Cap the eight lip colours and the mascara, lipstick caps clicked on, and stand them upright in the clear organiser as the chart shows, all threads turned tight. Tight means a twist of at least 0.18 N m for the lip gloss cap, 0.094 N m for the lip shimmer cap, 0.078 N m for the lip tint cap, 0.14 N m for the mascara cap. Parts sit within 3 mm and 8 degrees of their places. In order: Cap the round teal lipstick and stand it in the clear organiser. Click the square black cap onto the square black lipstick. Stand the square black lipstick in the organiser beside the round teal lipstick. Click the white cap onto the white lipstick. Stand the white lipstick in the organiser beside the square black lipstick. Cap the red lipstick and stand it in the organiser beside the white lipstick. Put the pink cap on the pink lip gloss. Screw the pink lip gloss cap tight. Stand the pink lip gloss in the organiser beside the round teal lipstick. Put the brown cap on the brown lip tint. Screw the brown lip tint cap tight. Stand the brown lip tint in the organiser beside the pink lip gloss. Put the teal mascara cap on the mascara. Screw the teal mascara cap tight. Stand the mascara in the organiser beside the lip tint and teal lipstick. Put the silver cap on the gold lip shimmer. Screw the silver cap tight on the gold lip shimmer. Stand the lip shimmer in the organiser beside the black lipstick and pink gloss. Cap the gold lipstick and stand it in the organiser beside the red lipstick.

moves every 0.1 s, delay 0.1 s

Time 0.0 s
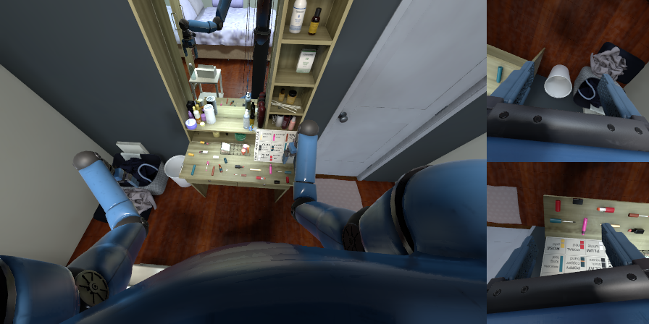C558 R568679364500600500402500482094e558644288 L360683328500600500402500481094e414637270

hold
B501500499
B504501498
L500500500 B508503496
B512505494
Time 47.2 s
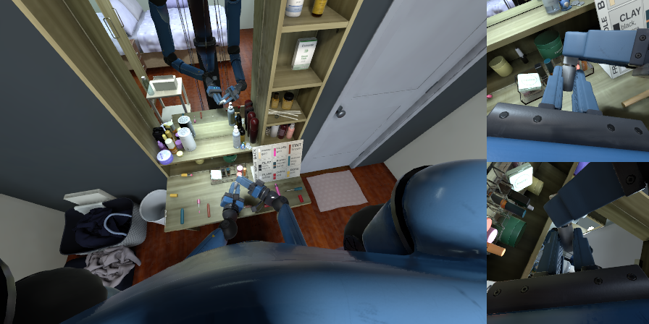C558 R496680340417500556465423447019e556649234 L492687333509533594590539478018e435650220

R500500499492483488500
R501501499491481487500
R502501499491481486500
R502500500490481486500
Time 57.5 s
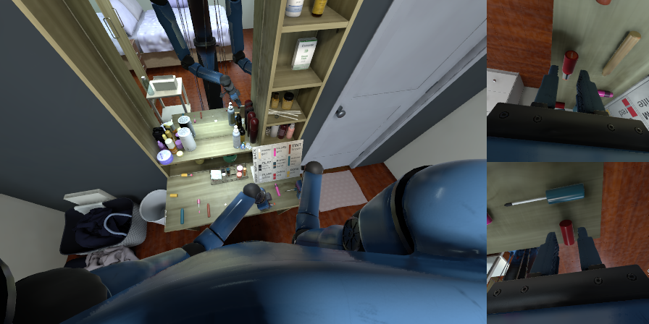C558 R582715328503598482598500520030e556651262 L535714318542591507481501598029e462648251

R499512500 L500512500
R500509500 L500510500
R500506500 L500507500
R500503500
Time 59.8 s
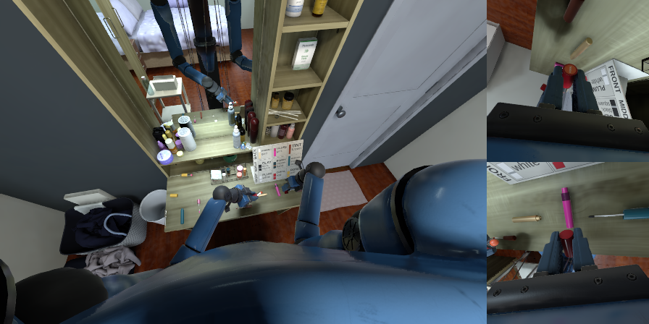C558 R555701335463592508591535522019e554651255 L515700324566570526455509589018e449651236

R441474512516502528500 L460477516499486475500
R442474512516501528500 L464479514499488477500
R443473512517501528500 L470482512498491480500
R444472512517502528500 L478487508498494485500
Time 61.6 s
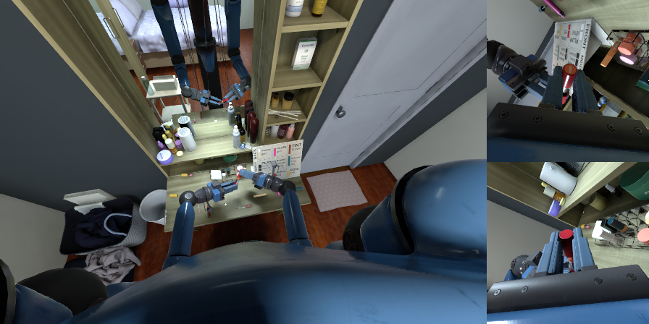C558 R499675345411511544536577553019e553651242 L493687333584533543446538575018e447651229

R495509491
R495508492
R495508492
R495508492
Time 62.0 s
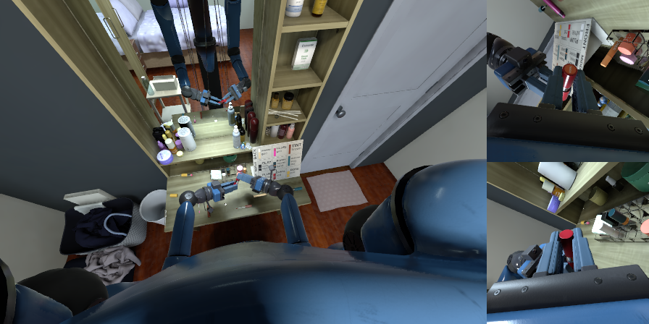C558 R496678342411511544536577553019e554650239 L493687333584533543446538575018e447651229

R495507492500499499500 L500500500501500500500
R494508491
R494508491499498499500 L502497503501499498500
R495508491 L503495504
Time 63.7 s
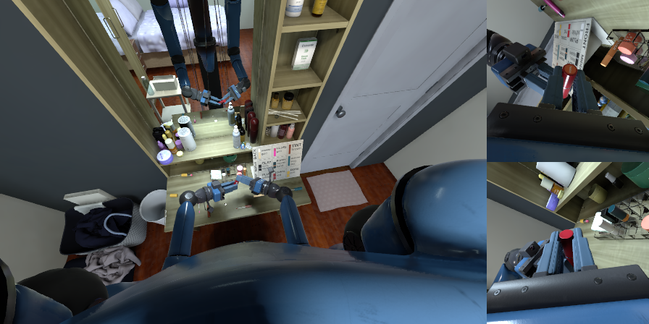C558 R496680340411511544536576554019e554650238 L493687333584533543446538575018e447651229

L500500499
hold
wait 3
L492496496
L482494491499500501500
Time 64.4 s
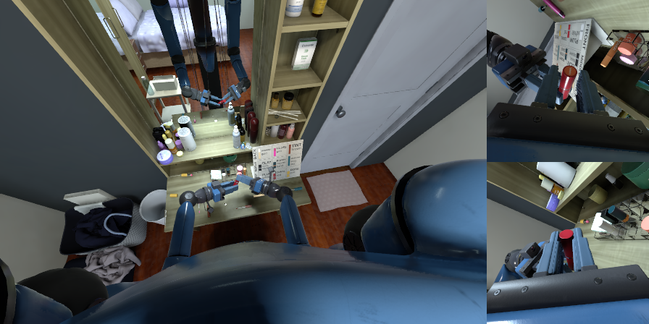C558 R496679341411511544536576554019e554650238 L493687333584533543446538575029e447651229

L474498489494499503500
L470503490487498506496
L469511493479497510500
R499500501 L470519496474495514500
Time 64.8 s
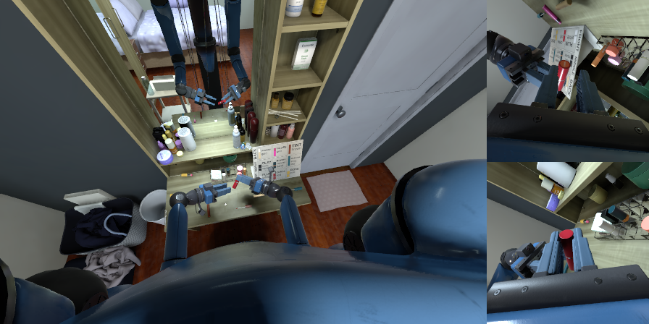C558 R496679341411511544536576554019e554650239 L482686329581541541443543570029e448651227

R497501504504500498500 L471522497472493516500
R494503507509500495500 L471522497472492516500
R490505511513500491500 L471521497473491517500
R487507514517500488500 L471521496474490518500
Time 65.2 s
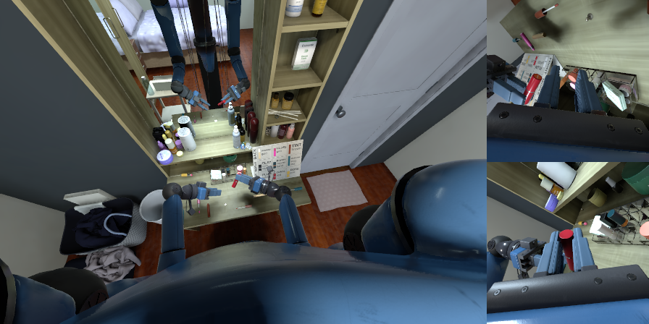C558 R494680342411511545539571559019e554650240 L469695326566571525427552544025e447651234

R484508517522500486500 L470520496476488519500
R482510520524500484500 L470519496477488520500
R482511521525500483500 L470518496478488520500
R483513520524499483500 L470517496479487521500
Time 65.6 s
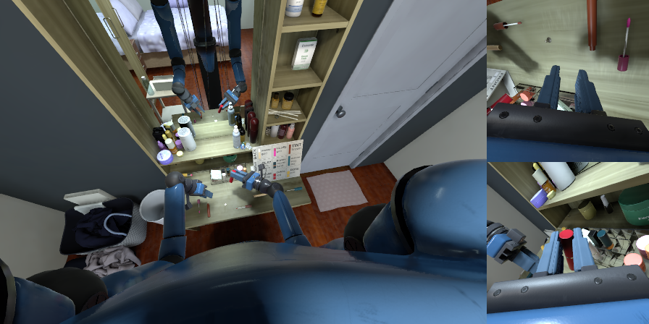C558 R487684350414515549551540577019e554651247 L455705325540592503409539511025e445651244

R486517516519499486500 L473515496482488520500
R490519511513499490500 L477513496485490518500
R494517506508500494500 L483509497489493514500
R497514503504500497500 L488506498494495509500
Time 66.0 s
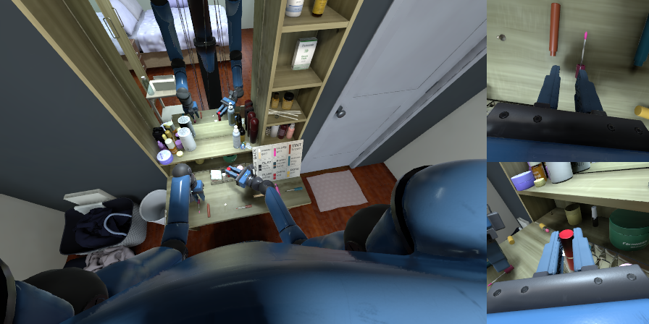C558 R481691357417518553554505584019e552651255 L443712323513597480401510486025e445649255

R500509500 L494503498497498505500
hold
L501499500500500500500
R500499500
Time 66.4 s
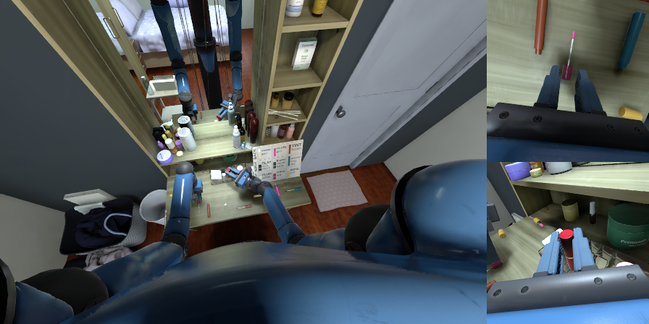C558 R480695358417518553554500584019e551651257 L440713322505597474402500481025e445648258

R500500500 L500500500
R500505500 L500504500
R500510500 L500507499
R500513500501500501500 L500509500
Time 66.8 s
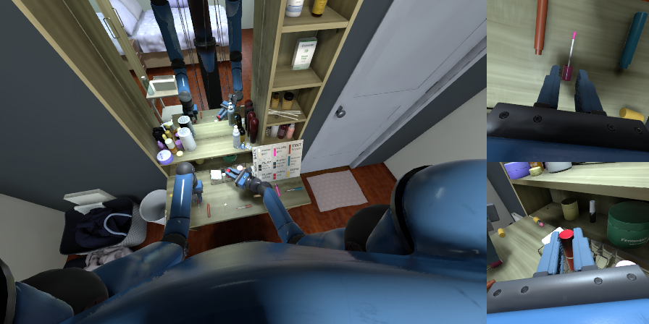C558 R480697358417518553554500584019e551651258 L440715322505597474402500481025e445648258

R500514500 L500510500
R500513500 L500509500
R500512500 L500508500
R500509500 L500506500
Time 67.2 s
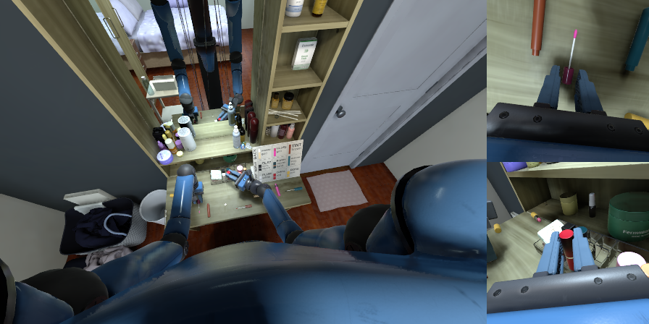C558 R480703358417517553554500584019e550651261 L440719322505597474402500481025e445648259

R500506500 L500504500
R500503500 L500502499
hold
L500500500
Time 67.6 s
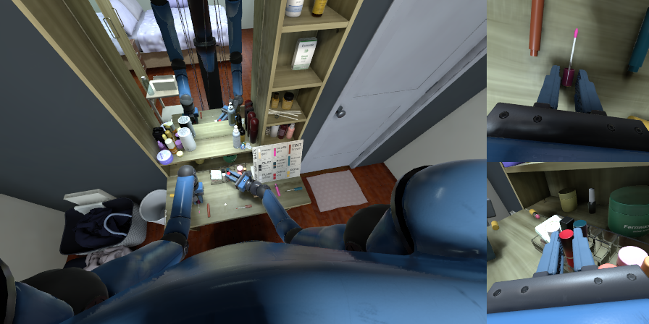C558 R480705358417517553554500584019e550651264 L440720322505597474402500481025e445648259

R500500500500500500510 L500500500500499500475
R500500500500500500509
hold
hold
hold
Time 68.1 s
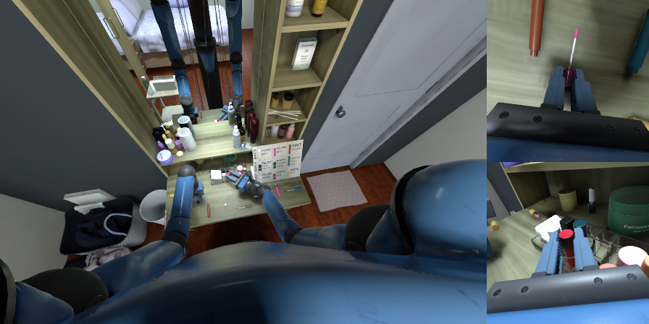C558 R480705358417517553554500584028e549651264 L440720322505597474402500480015e445648259

hold
hold
hold
R507498495 L500493500
R516496489499500499500 L500486501
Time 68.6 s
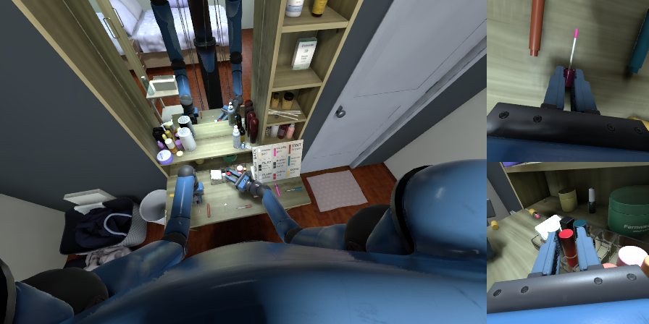C558 R481705358417517553554500584028e550651264 L440720322505597474402500480015e445648259

R523496486497500498500 L503480503502500499500
R526495487494501498494 L509476506505499498500
R525496490491501496500 L521475510510497497500
R524497494487502494500 L531476514516495495500
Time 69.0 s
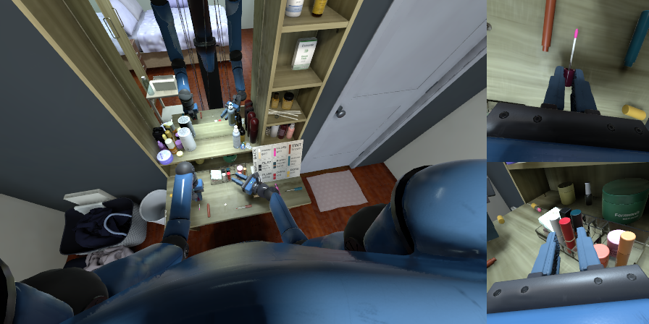C558 R491703352418523553555504583028e553651254 L443711324508598481402503479015e445648257

R525497496485503493500 L538477515519495493500
R527498496484504492500 L541476516520494492500
R530499496481505491500 L542476516521494492500
R533499495479506490500 L542476516521494491500
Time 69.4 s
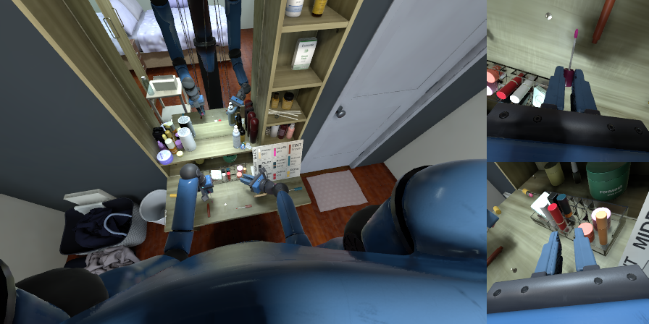C558 R502702350424544548560517578022e554651247 L460700331517598510405520474015e447650247

R538502494477508488500 L541476517521494490500
R542505493475510486500 L541475517521494490500
R545508493475512484500 L541474516521494490500
R546511493476513483500 L541474516521495490500
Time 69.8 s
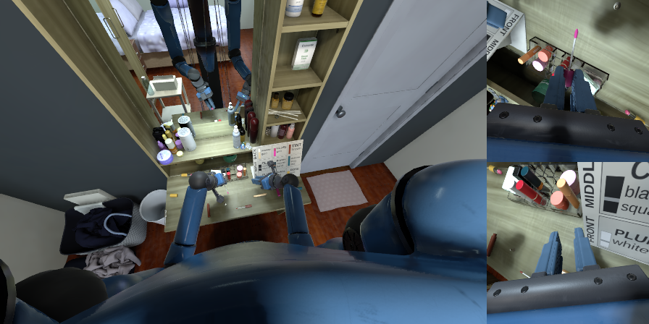C558 R520703347442573536574529561022e553651246 L479689339528586542412541476015e448651237

R546514492477513483500 L539475515520496490500
R545515492478514482500 L537477514518496490500
R541515493481513483500 L531480512516496491500
R534513494485511485500 L525483510513497493500
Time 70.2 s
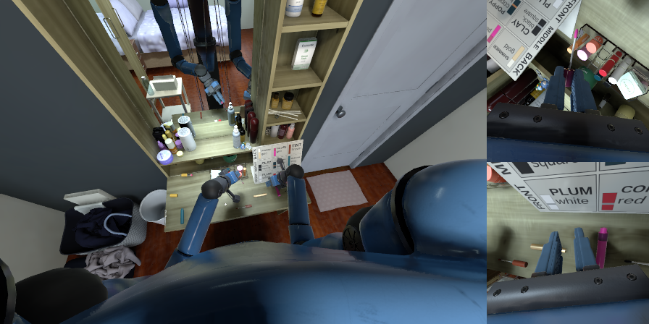C558 R541709344470594517591523533022e553651253 L496678345536566566421559484015e447651232

R525510495489509489500 L519487507510498495500
R517507496493506492500 L513491504507499496500
R509503498 L507496502
R502501500499501499500
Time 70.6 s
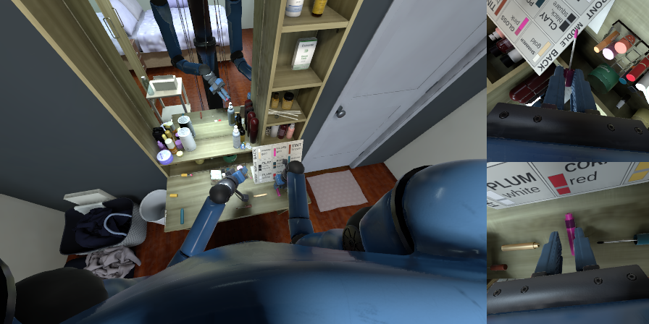C558 R551713342486599506597513519022e553651258 L503673347538553575426566490015e446651232

hold
hold
R499505500500499499500
R499510500500498499500
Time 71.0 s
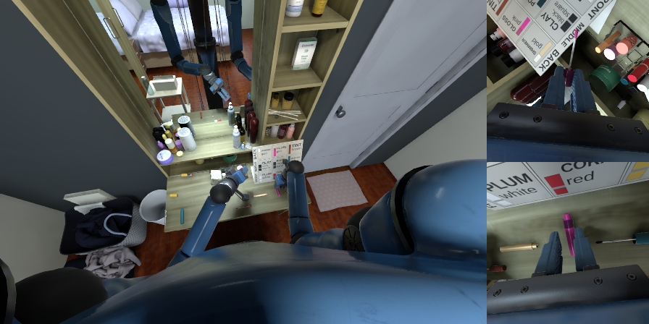C558 R551714342486599506597513519022e553651259 L503673348538553575426566490015e446651232

R500512500
R500512499
R500509499
R500506500
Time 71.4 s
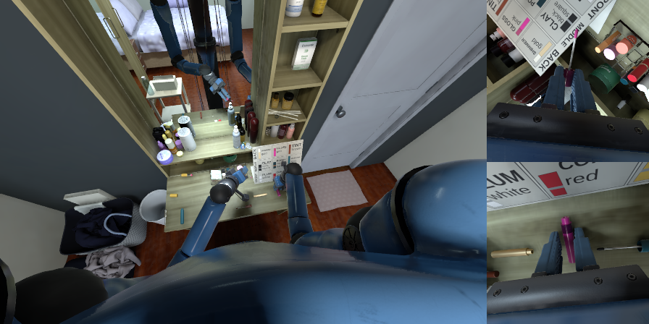C558 R551719342487599505597512520022e553651259 L503673348538554575426566490015e446651232

R500503500
R500501500
hold
R500500500500500500478
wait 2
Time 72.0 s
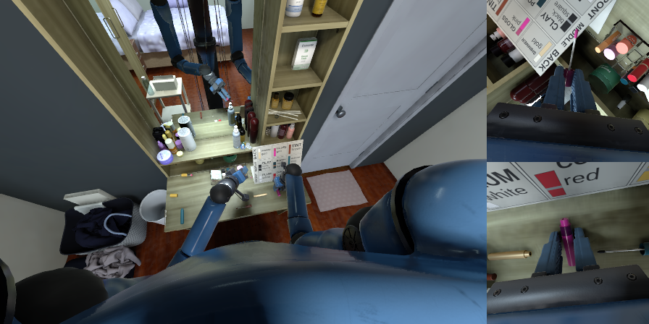C558 R551720342487599505597512520022e553651260 L503673348538554575426566490015e446651232

hold
hold
hold
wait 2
R500491500
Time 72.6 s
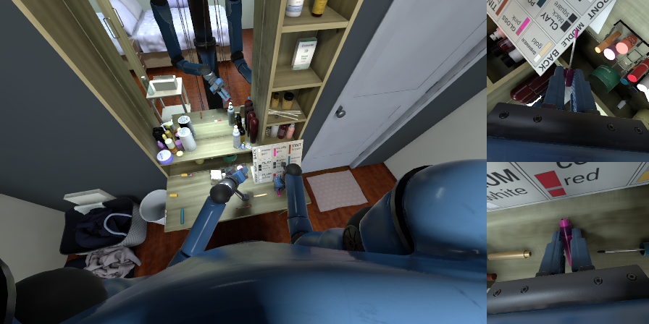C558 R551720342487599505597512520015e553651260 L503673348538554575426566490015e446651232

R500482499500499501500
R496476498500495504500
R489474497500490507500
R481476497501485512500
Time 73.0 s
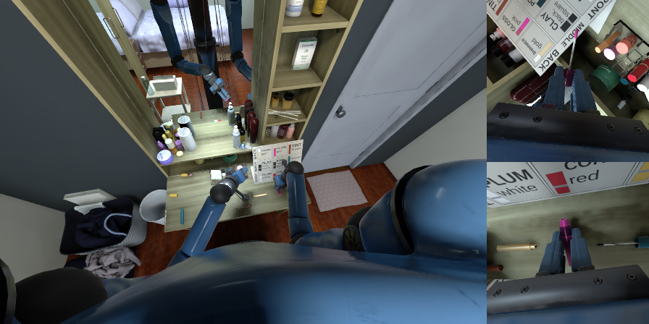C558 R550714342484599505596515523015e553651259 L503673348538554575426566490015e446651232

R475479496502480516500
R473481496504478518500
R472481496506478519500
R472481495507479519500
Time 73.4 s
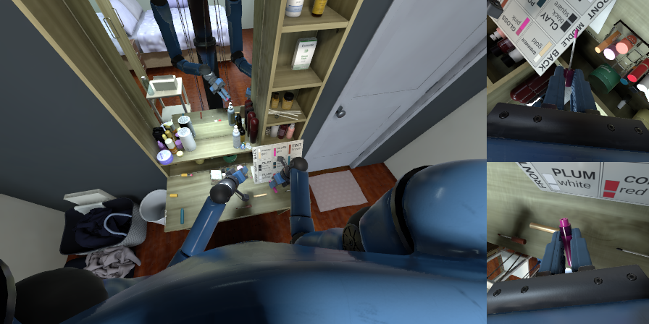C558 R540704340462592501580533550015e554651260 L503673348538554575426566490015e446651232

R473481495508480519500
R473482496510482519500
R474482496510483518500
R478484496510485516500
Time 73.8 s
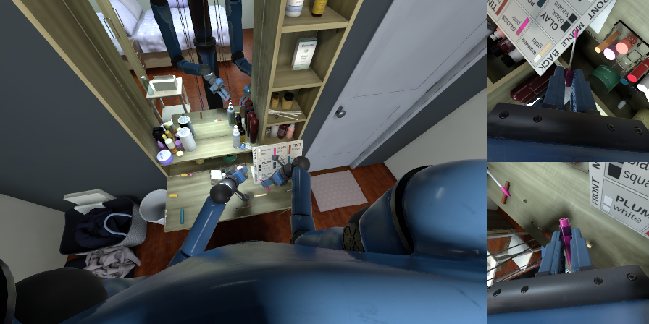C558 R528696338437578497549543575015e554651261 L503673348538554575426566490015e446651232

R482486497509488514500
R486489498507492511500
R490492498505495508500
R495496499
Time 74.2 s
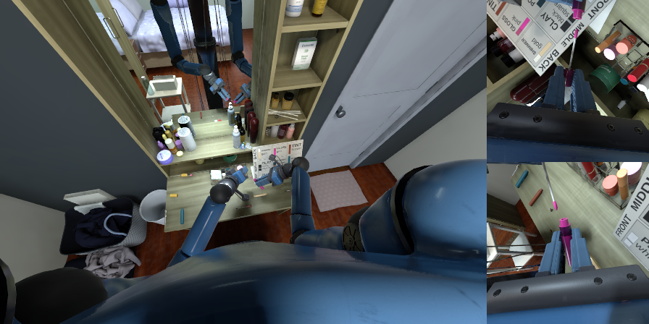C558 R519689337423564493525540588015e554651261 L503673348538554575426566490015e446651232

hold
R500500500500500500500
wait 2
L500499499
L500500499500499500500
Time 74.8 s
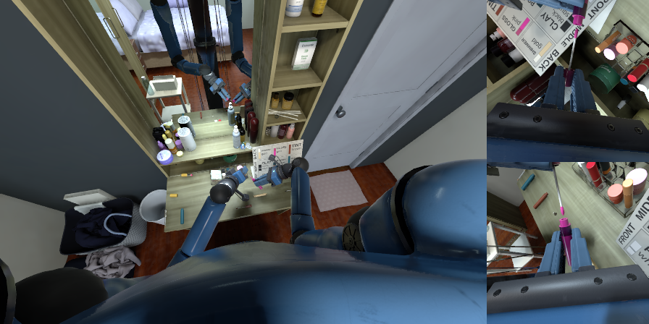C558 R518689336421561493522539590015e554651261 L503673348538554575426566490015e446651232

L502501498
L503503498
L504504497
L504503497
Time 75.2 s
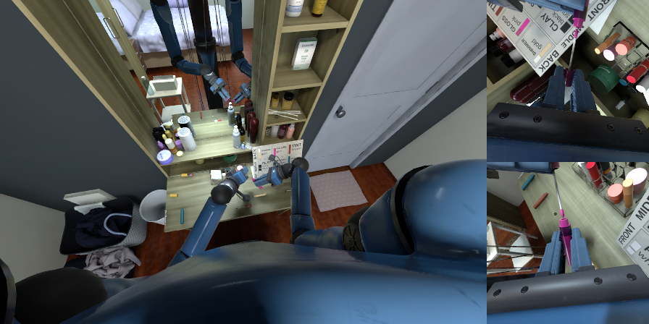C558 R518689336421561493522539590015e554651261 L504674347537554576426566490015e446651232

L502502498
hold
hold
hold
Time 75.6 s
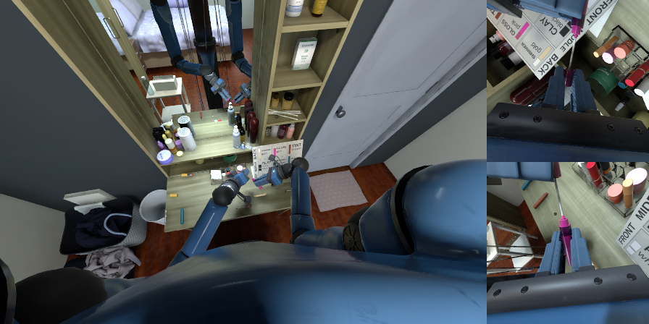C558 R518689336421561493522539590015e554651261 L505675346537554576426566490015e446651231

L504503498
L507506495
L510509493
L511511492500500499500
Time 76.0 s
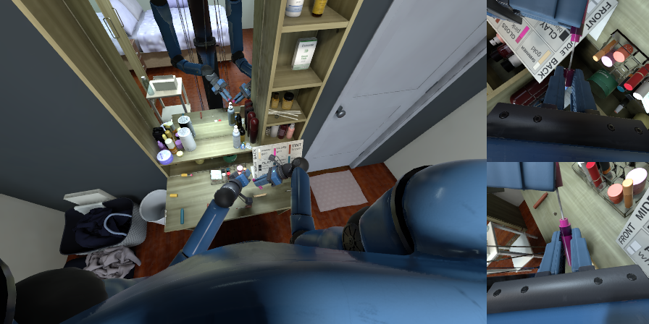C558 R518689336421561493522539590015e554651261 L507677345537554576426566490015e446651231

L510510492
L509509494
L507506496499500500500
L504504497499500500510
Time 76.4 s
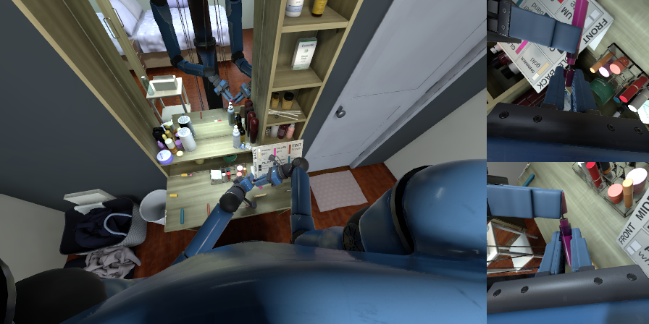C558 R518689336421561493522539590015e554651261 L512681342538553576426567490015e445651231

L502502498500500500509
hold
L500499500
L500499500499501500500
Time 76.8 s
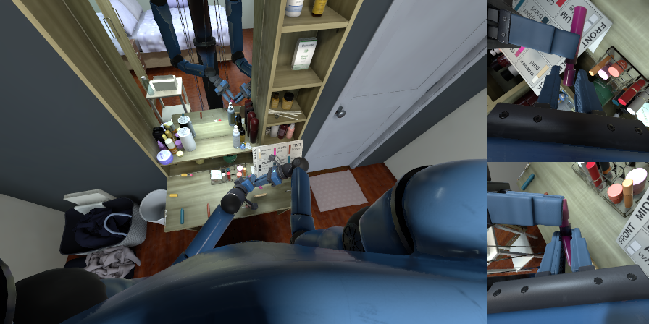C558 R518689336421561493522539590015e554651261 L512682341538554576426567489025e445651231

L500501500493508498500
L501502500488515497500
L501501500485520496500
L501501500483523496500
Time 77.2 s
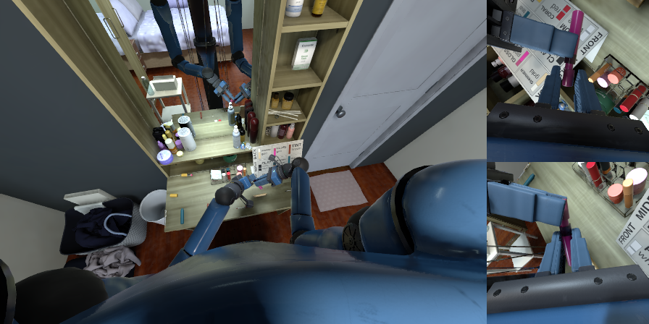C558 R518689336421561493522539590015e554651261 L512682341550561561427568492024e447651233

L502500499481525496500
L502499499480526497500
L501499499481527498500
L500500499481527498500
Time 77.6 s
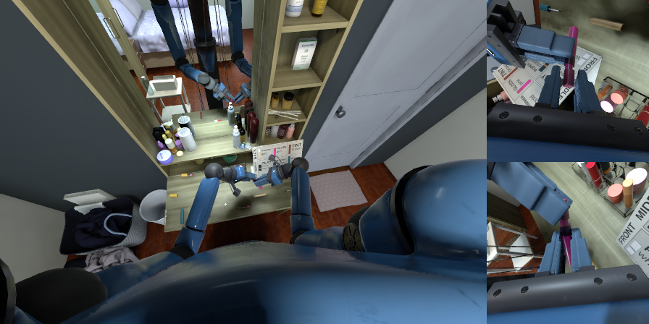C558 R518689336421561493522539590015e554651261 L513682341569569519429571500024e452650250

L500500499481526499500
L499499499483525500500
L499499498485523500500
L500499498487519501500
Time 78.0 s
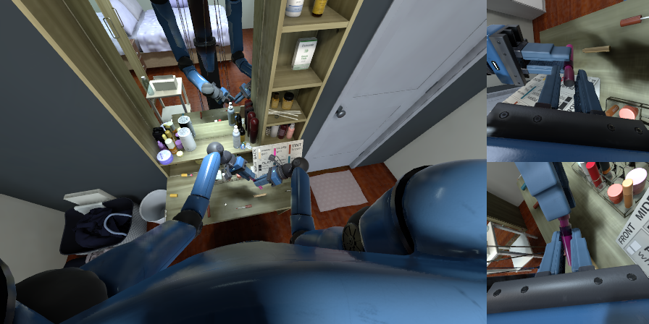C558 R518689336421561493522539590015e554651261 L513682341569567472433573508024e456640276

L500499499492511501500
L500500499498503501476
hold
hold
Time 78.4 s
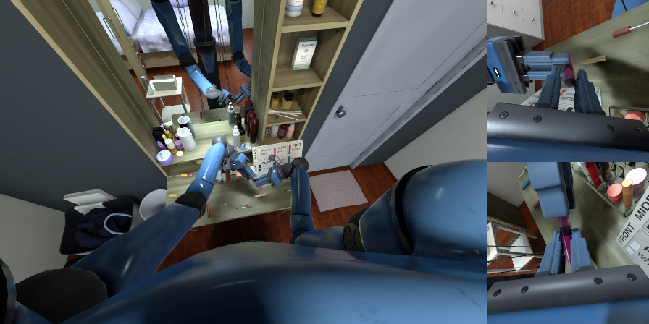C558 R518689336421561493522539590015e554651261 L513682340564564457433574510024e459632288

L499500499500500500500
L500500500
hold
hold
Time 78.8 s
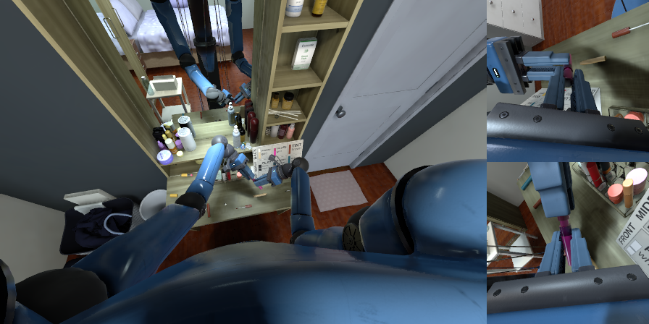C558 R518689336421561493522539590015e554651261 L513682340564564457433574510015e459632288

hold
R500499499 L500500499485485510500
L501501499471471520500
L501501499466467523500
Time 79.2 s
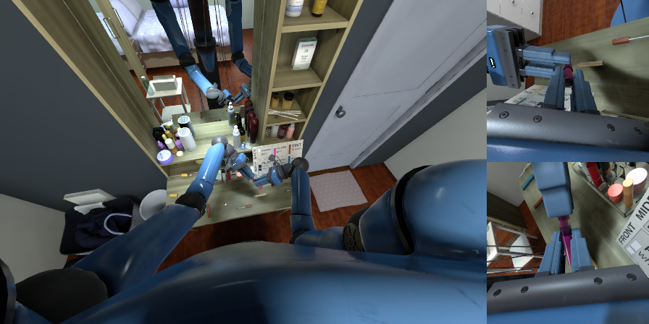C558 R518689336421561493522539590015e554651261 L513682340564564457426566488015e459632288

R500499501 L501501499466466523500
L501501500466465523500
R499500501 L501501500466465523500
R499500499 L500500499466466524500
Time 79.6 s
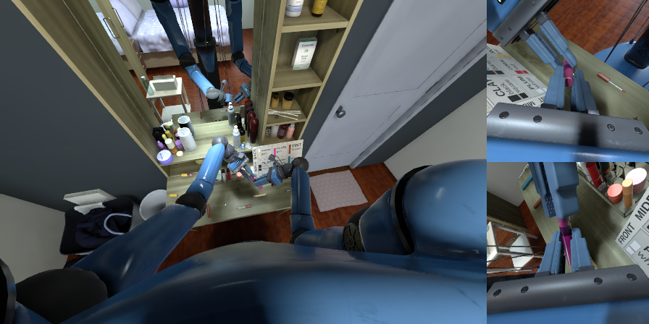C558 R518689336421561493522539590015e554651261 L513683340564563457434516426015e459632288

R499500498 L500500499466466523500
R500499498 L500500500466466523500
R501498499 L500499500466466523500
R502499500 L500499501466465524500
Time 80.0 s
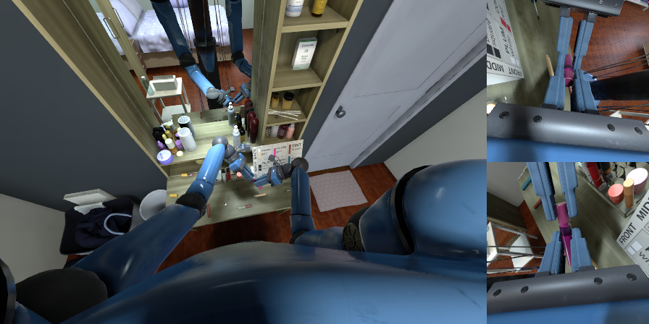C558 R518688336421561493522539590015e554651261 L513683340564564457485455412015e459632288

R501499501 L500500500466465524500
R499498502 L499500500466466523500
R497498502 L499500499468468521500
L500500499480480514500
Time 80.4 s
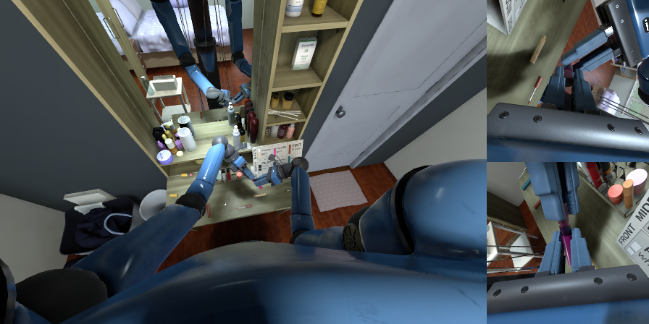C558 R518688337421561493522539590015e554651261 L513682340564564457545424453015e459632288

L500500499
hold
hold
L501500499514514490500
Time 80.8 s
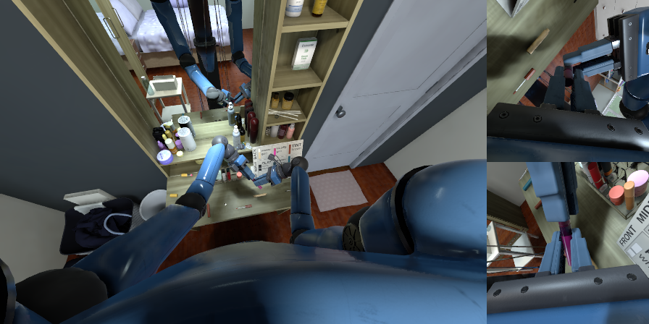C558 R517688337421561492521539590015e554651262 L513683340564564457555423467015e459632288

L501500499528529480500
L500500499534534477500
L500500499535535477500
L500500499534535477500
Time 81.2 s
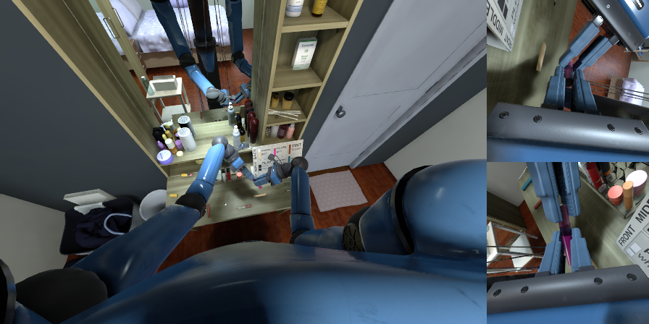C558 R517688337421561493522539590015e554651262 L513683340564564458512437423015e459632288

R500499500 L500500499534535477500
L500500499534535477500
L500500499534534477500
L500500499534534477500
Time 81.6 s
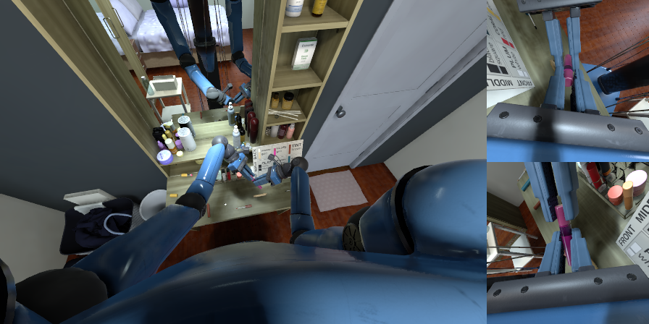C558 R517688337421561493522539590015e554651261 L513682340564564457452490413015e459632288

L500500500534535477500
L500500500534535477500
L501500500535535477500
L501500500534534477500
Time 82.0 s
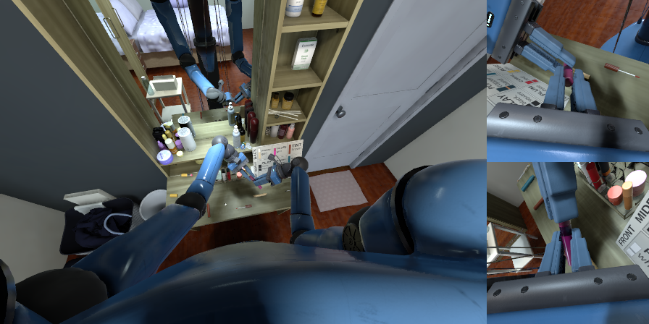C558 R517688337421561493522539589015e554651262 L513683340564564457423549459015e459632288

L500500500534534477500
L500500500535534477500
L500500500535535477500
L501500500534535477500
